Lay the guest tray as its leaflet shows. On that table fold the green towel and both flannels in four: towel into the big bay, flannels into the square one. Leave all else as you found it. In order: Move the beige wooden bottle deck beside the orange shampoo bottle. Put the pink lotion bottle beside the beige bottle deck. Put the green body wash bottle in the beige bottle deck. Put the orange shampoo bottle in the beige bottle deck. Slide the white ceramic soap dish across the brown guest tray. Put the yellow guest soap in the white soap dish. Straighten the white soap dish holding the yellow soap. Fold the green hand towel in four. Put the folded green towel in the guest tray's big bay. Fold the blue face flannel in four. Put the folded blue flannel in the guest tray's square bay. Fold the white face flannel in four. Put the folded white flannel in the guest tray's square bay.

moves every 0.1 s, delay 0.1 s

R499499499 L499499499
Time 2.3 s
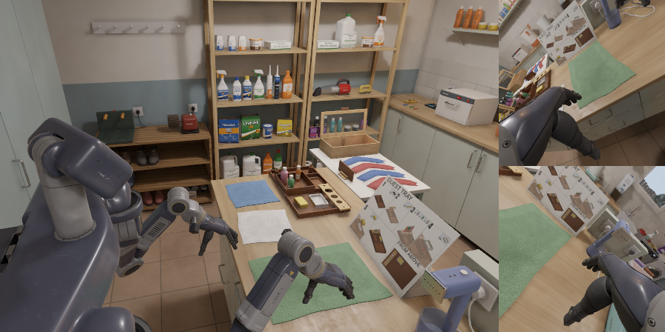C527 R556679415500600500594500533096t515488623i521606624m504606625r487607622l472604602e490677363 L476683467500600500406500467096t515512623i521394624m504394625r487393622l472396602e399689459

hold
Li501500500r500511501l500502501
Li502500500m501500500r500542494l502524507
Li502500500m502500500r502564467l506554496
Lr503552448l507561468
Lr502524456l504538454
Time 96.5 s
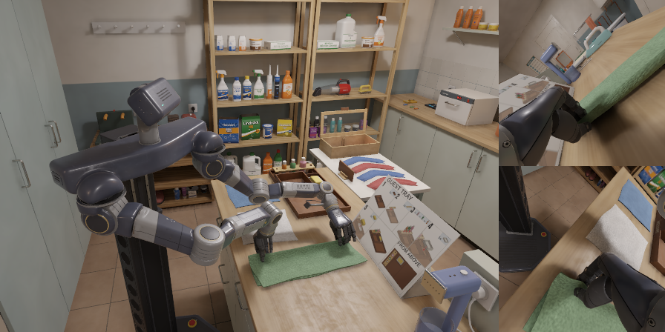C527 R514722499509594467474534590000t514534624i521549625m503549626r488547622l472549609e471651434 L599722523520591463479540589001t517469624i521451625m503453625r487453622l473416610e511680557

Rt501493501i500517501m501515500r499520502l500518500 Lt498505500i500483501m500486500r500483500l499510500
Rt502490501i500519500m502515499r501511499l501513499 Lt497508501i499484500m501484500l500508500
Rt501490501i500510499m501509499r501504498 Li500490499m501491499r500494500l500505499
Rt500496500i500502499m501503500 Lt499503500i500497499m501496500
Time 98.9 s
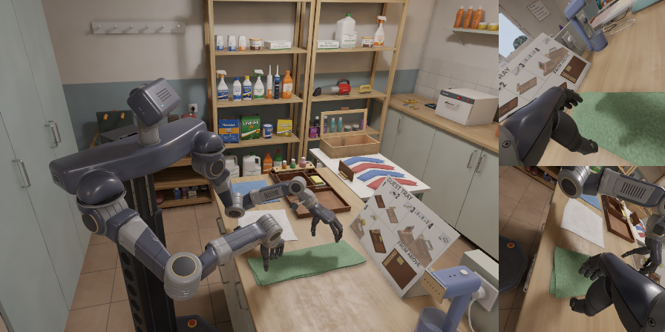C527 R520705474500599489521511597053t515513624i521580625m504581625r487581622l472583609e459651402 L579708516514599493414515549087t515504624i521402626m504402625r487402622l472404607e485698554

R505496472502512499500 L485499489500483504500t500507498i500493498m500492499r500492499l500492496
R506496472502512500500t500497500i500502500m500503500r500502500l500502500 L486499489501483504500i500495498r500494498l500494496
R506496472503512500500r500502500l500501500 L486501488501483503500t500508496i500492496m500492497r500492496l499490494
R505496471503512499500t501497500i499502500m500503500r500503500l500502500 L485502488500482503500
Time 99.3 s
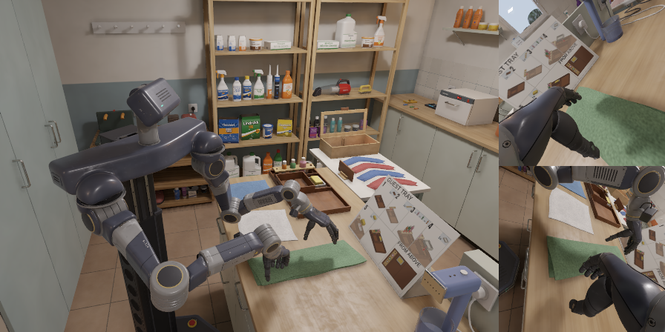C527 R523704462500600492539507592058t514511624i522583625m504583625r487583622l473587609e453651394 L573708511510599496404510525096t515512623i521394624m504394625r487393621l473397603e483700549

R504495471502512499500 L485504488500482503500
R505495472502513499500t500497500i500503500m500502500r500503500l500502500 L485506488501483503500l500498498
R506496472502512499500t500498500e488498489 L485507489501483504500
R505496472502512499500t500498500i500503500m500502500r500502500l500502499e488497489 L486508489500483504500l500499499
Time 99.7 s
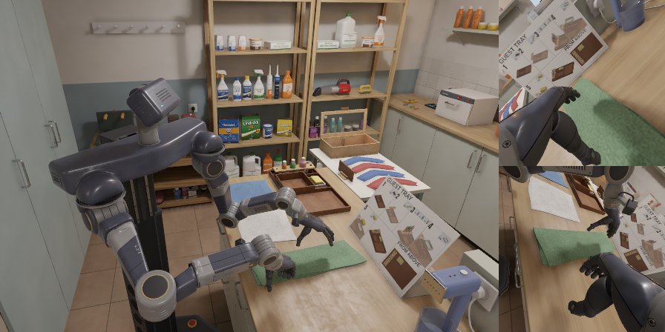C527 R525702449500600496556503583063t515508624i521586625m504586625r487586622l472589609e447652388 L567710506506600499400506498096t515518620i521388621m504388622r487387618l472391599e482702543

R506496471502512499500m500502500e489499491 L486509488500483503500l499498499
R504497478502509500500t500499500 L488507491501487502500
R501498490t500499500 L494502496501494501500
R499499499500501500500
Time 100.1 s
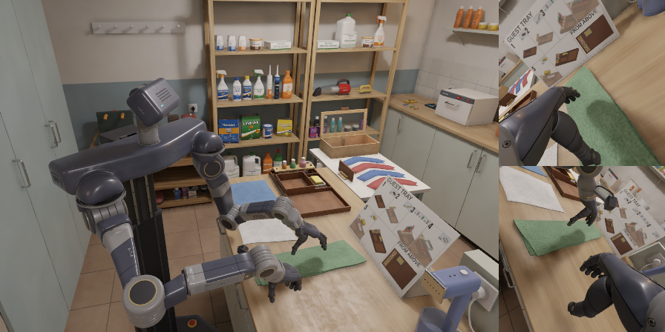C527 R528701437500600500569500572067t515506624i521588625m504588625r487588622l473588610e442651384 L561714501502600500403502474096t515518620i521388621m504388622r487387618l472391599e484702540

hold
L499500501
hold
hold
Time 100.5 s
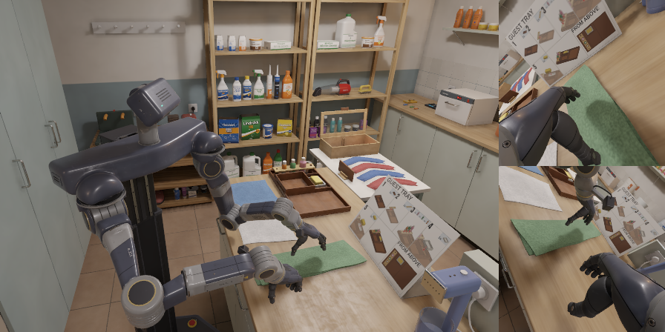C527 R528701437500600500570500572068t515505624i521588625m504588625r487588622l473587610e442651384 L561714501501600500404501473096t515518620i521388621m504388622r487387618l472390599e484702540

hold
hold
L499500501
R500499500
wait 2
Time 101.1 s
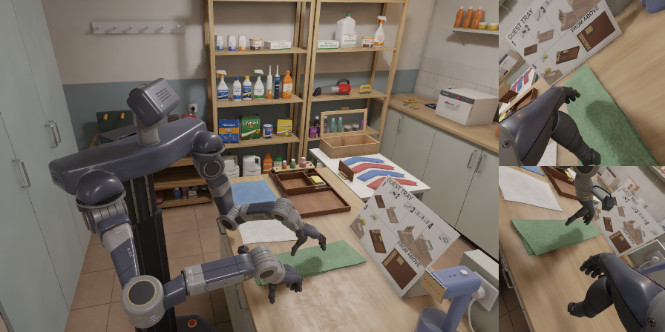C527 R529701437500600500570500572068t515505624i521588625m504588625r487588622l473587610e442651384 L561714501501600500404501473096t515518620i521388621m504388622r487387618l472390599e484702540

R498499501
L499501500
L499511500500498500500
L499521501500497500500
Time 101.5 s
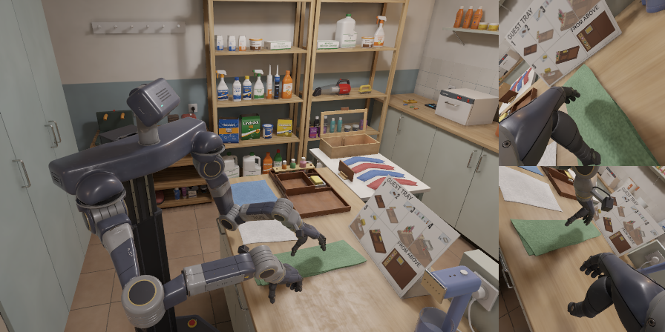C527 R528700437500600500570500572068t515505624i521588625m504588625r487588622l473587610e442651384 L561715501501600500404501472096t515518620i521388621m504388622r487387618l472390599e484702540

L499523501
L499519500
L499511500
hold
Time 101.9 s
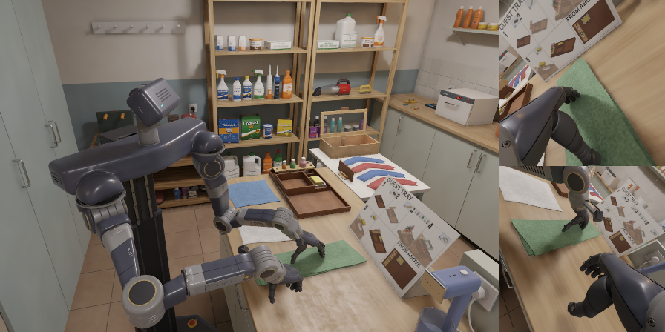C527 R528700437500600500570500572068t515505624i521588625m504588625r487588622l473587610e442651384 L561724501501600500405501470096t515518620i521388621m504388622r487387618l472390599e478704538

Lt501500500
L499501500t500497502i500504502m500504502r500503502l500507505
Lt500496503i500504503m500505503r500504503l500508505
Lt500495503i500504503m500505503
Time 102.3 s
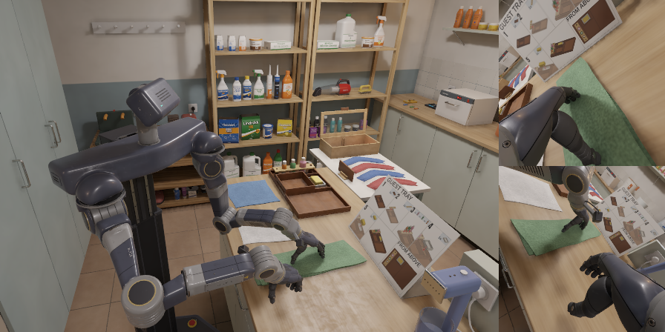C527 R528700437500600500570500572068t515505624i521588625m504588625r487588622l473587610e442651384 L562724501502600501405502470096t515518620i521390621m504389623r487389619l472394601e477704538

Lt500494503i500506503m500506502r500505502
Lt500492503i500507502m500507501r500506501
Lt500492503i500506502m500507501
Lr500505500l500496498
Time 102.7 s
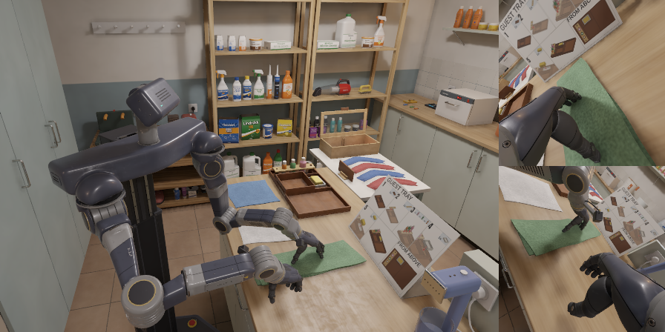C527 R528700437500600500570500572068t515505624i521588625m504588625r487588622l473587610e442651384 L562724501502600501405502470096t515515622i521395624m504392624r487395622l472398604e478704538

Li500502501r500505500
Li500503501r500505500
Li500507501r500505500
Lt500499500i500506500m500499500r500505500
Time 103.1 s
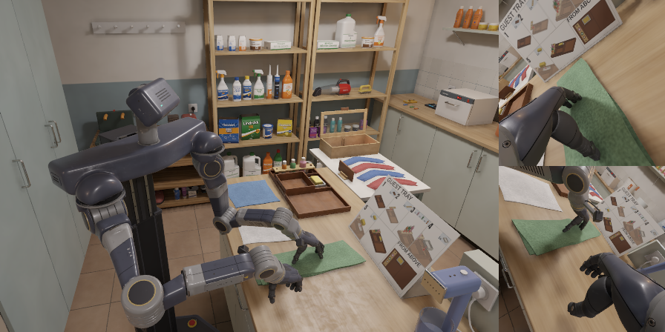C527 R528700437500600500570500572068t515505624i521588625m504588625r487588622l473587610e442651384 L562724501502600501405502470096t515513623i521396625m504394625r487401621l471394602e478704538

Li500506500r500505500
Li500507500r500505500
Lt501499500i500508501r500505500
Li500508501r500505500
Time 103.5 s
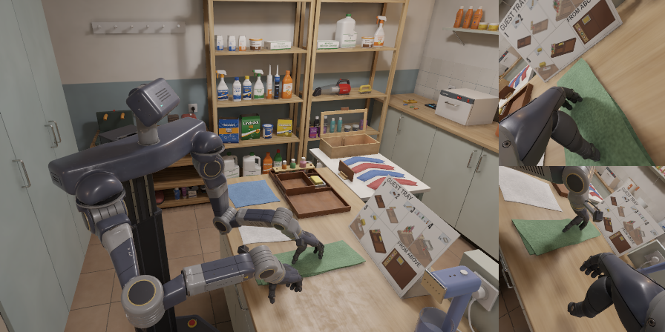C527 R528700437500600500570500572068t515505624i521588625m504588625r487588622l473587610e442651384 L562724501502600501405502470096t514514622i521402625m504394625r487408621l471394601e478704538

Li500508501r500505500
Lr500505500
Li500507501r500505500
Li500507501r500505500
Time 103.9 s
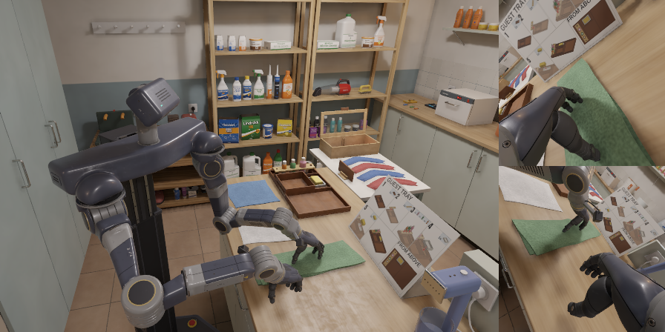C527 R528700437500600500570500572068t515505624i521588625m504588625r487588622l473587610e442651384 L562724501502600501405502470096t515514622i521405625m504394625r487414621l471394601e478704538

Lr500505500
Lt500483504m500504501r500491500l500501501
Lt501466504i500515501m500509501l500502501
Lt502450501i500523500m500513502
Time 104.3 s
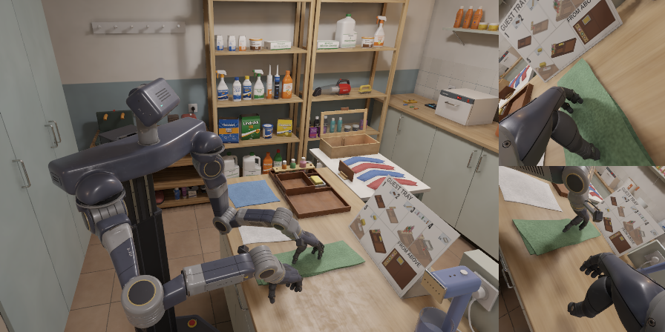C527 R528700437500600500570500572068t515505624i521588625m504588625r487588622l473587610e442651384 L562724501502600501405502470093t515509623i521407625m504395625r487413622l472395602e478704538

Lt503452496i500524499m500513501r500498500
Lt503462492i500520497m500512500r500504500l500499499
Lt504465483i499530492m500524496r500512500
Li499528492m500523496r500519500
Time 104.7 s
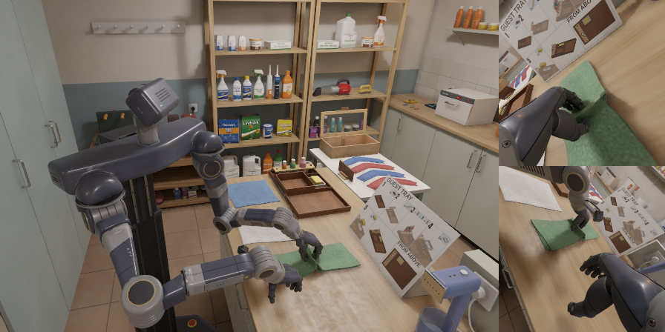C527 R528700437500600500570500572068t515505624i521588625m504588625r487588622l473587610e442651384 L562724501502600501405502470024t516460621i521428625m504412625r487410622l472396602e478704538

Lt502482490i499525493m500518497r500521500l500499499
Li500524493m500510499r500516500
Lt503482491i500525492m500506499r500511500
Lt504480489i500526491m500506499r500508500
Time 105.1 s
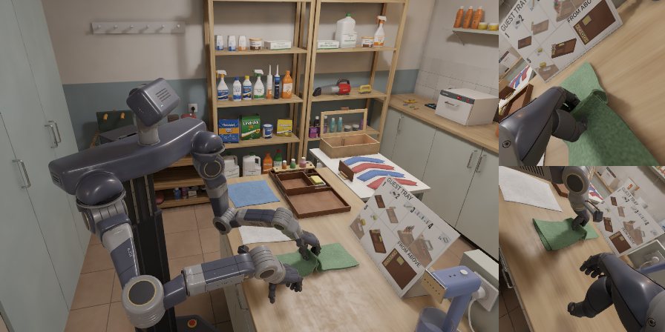C527 R528700437500600500570500572068t515505624i521588625m504588625r487588622l473587610e442651384 L562724501502600501405502470008t516457619i521434625m504432623r487431622l471395601e478704538

Lt503479489i499526491m500506499r500507499
Lt503478489i498526491
Lt503477488i498527490m500506499r501506499
Lt504476487
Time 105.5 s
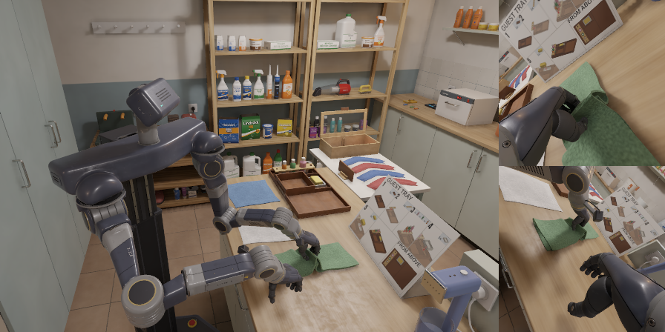C527 R528700437500600500570500572068t515505624i521588625m504588625r487588622l473587610e442651384 L562724501502600500405502470007t514457620i518436626m504435623r487435622l471395601e478704538

Lt506475487i503527490m501506498r501505499
Lr500505499
Li501527489
L498503498t501473485m500506498r501508497
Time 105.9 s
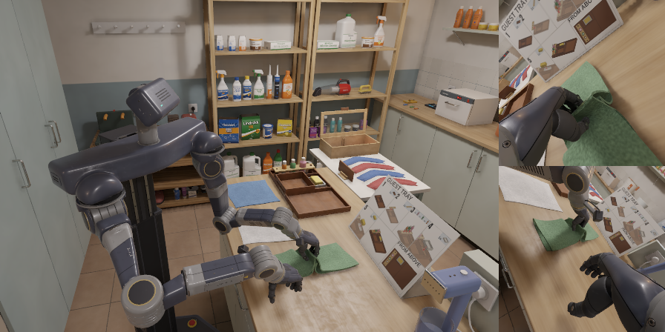C527 R528700437500600500570500572068t515505624i521588625m504588625r487588622l473587610e442651384 L562724502502600501405502470006t520459621i528439626m505437623r487437623l471395601e478704538

L498496498i493526489r501508497e508498505
L498489501
L498490502
L498495500t503472485i497528488
